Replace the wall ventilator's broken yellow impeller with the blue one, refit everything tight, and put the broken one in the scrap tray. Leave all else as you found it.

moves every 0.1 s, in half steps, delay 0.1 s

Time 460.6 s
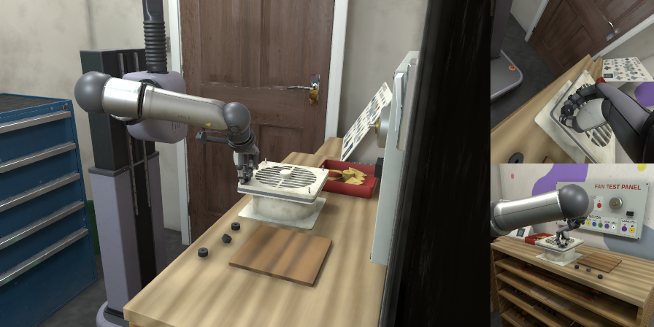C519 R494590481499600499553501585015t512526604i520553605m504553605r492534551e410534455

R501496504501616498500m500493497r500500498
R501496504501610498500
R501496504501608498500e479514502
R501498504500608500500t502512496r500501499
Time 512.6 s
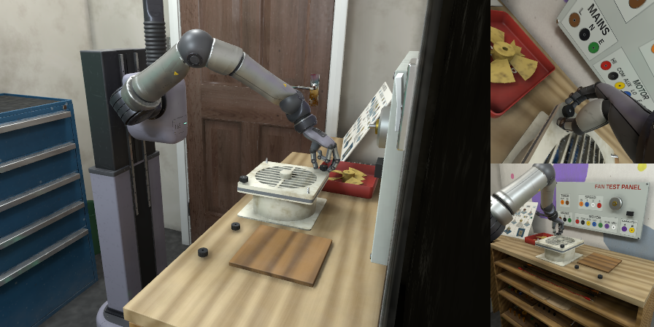C519 R549590505499600500596501471027t513520604i520559605m506559605r491534554e462514486

R501498498499402498500
R500498500499404498500
R500500500501404498500
R500500500500396500500
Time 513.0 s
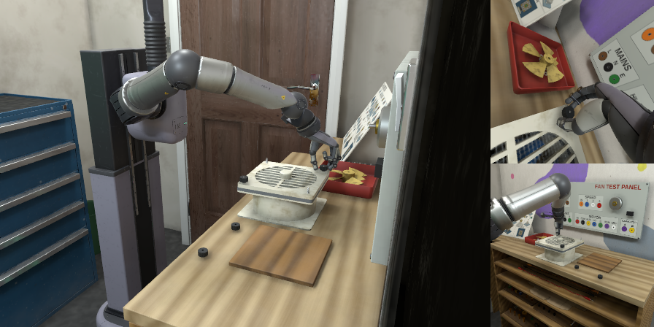C519 R549590504500600500595500531027t513520604i520559605m506559605r491534555e460528473

R500500500500388500500e534596503
R500500500500382500500
R499500502501382498500
R496498505501406498500
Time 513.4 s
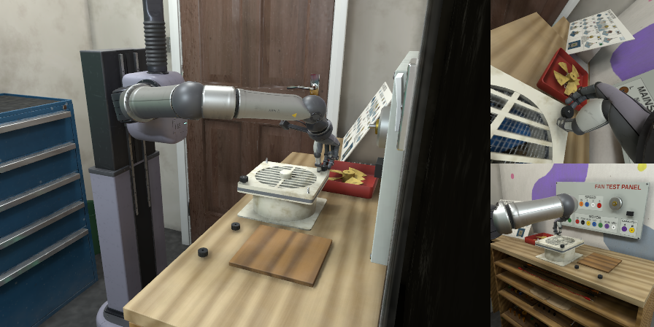C519 R550590504499600500554501584027t513520604i520559605m506559605r491534555e468543478

R496496507501446498500
R497498503
hold
hold
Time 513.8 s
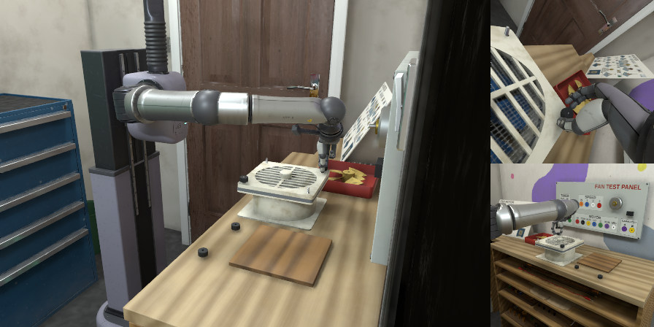C519 R549590504500600501524499597027t513519605i520559605m506559605r491534555e473545484

hold
hold
R500498500t500505500i500495500m499494500
R501498498500502500500
R501498498500504500500t500505500i500494500m500494500
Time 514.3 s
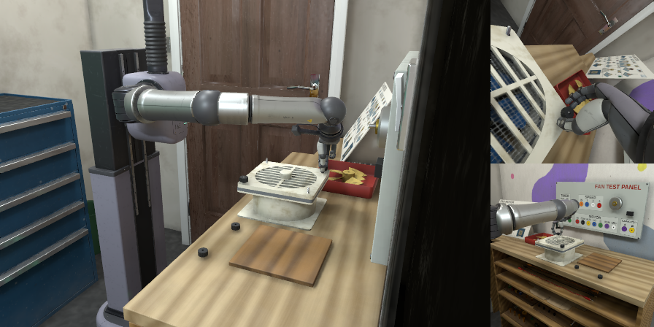C519 R550590504500600500524500597023t513521605i520557606m505557606r491534555e473545484

R500498500500510500500t500500499
R499498502498542499500t500505499i499498499m500498499
R499498502498578499500t501510497i499496498m500496497r500500498e441472430
R498498501501606498500t501514496i499495498m499495497
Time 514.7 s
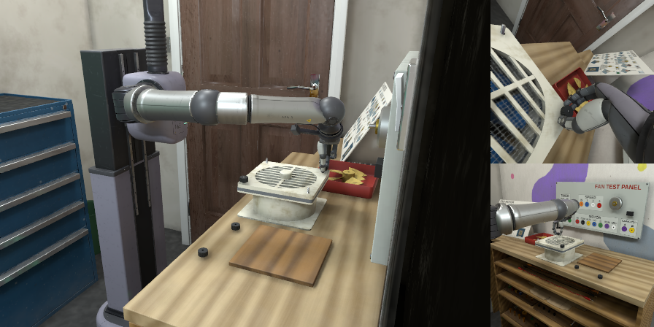C519 R550590504500600499539501592017t513523604i520553605m505553605r491534555e468543478

R497498503502616499500r500500497
R499496504502614499500i499494498m500494498e457420482
R498496506502608499500m500494498r500500498
R500498506502602499500r500500498
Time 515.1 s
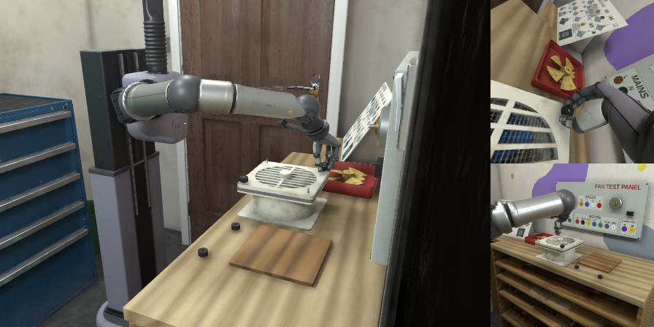C519 R550590503499600499589501546015t512525604i520553605m505553605r491534552e460529473

R498498506502600499500t503512497r500500498e509398571
R499496504501604498500
R499496502500610500500r500501498e530430602
R499496502500618500500
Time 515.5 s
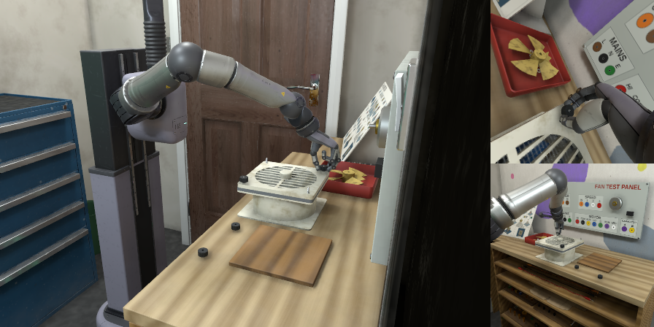C519 R550590504500600500599500485015t511526604i520553605m505553605r491534550e463513488

R501496502499624498500e546484602
R501496502499628498500t503510497r500501498
R500498500499630498500t503508498i499495499m500496499
R499498502500630500500t503510497m500495498e557556580
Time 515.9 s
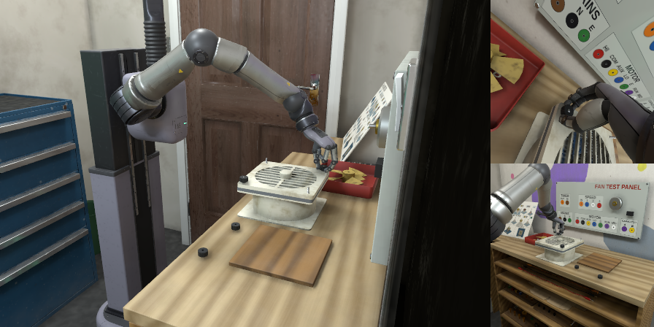C519 R550590504500600500561500421015t512525604i520553605m505553605r491535548e471512505

R499498502500628500500r500501499
R499498504500618500500t503511497
R499498504500604500500t504513496i499494498m500494497
R496498505500576500500
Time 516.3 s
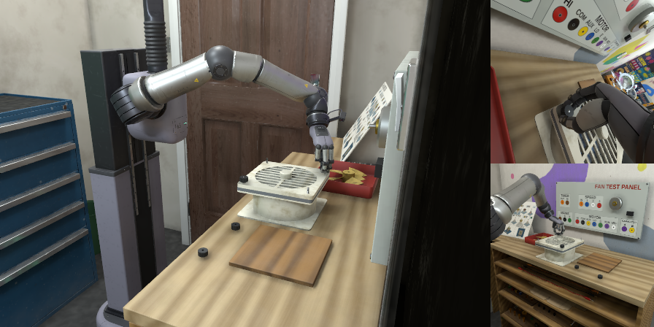C519 R550590503500600500488500401015t511525604i520552605m505553605r491536546e481528517

R496496505500542500500
Rt505512497m499492497
hold
hold
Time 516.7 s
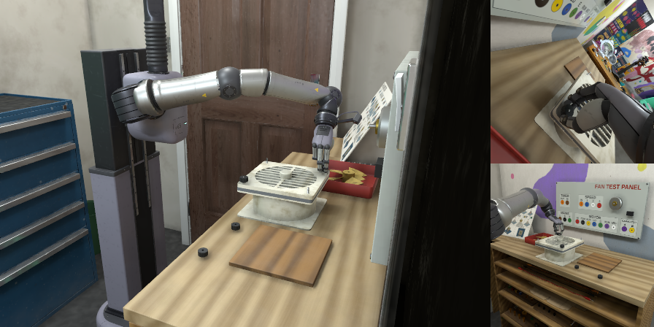C519 R550590504500600500463500407015t511526604i520553605m505554605r491536546e483535520

hold
R498498501500490500500t503506499i499497499m500496499
R498498501500476500500t500500499i500500501m501500500
R498496499500446500500t500499500i500502500m500502500e476428466
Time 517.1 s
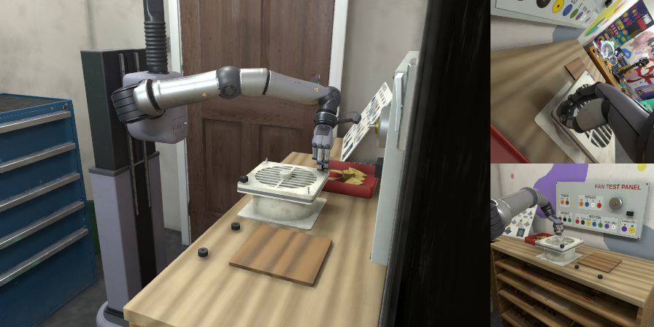C519 R550590504500600500469500405016t511525604i520553605m505554605r491536546e483532519

R498498499500416500500t500497500i500503500m500503500
R498498499500392500500t500497500i500504500m500504500e452402443
R498498501500380500500t500497500i500503500m500503500
R497498503500376500500e443432428
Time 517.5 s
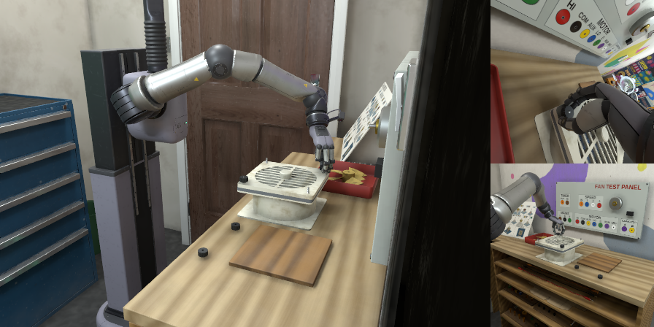C519 R550590503500600500528500404024t511521604i520557605m505558605r491536546e475516510

R496498505500382500500
R496498505500418500500t501499500i500501500r500499504
R497498503501458498500r500498505
Ri500501500r500498506
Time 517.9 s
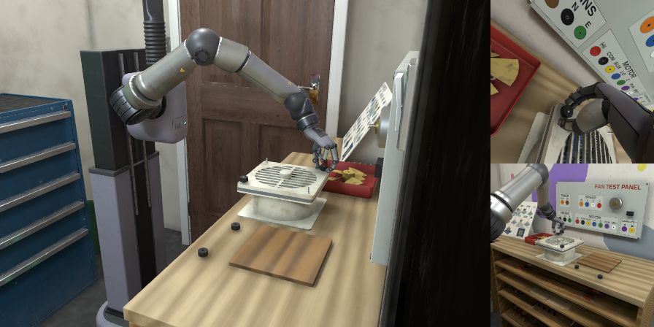C519 R550590504500600500574499433025t512520604i520558605m505558605r491535549e468510501

Rm500501500r500499505
R499498502i500501500r500499504
Rt501503500i500496500m500496500
R499498502500502500500t501504500
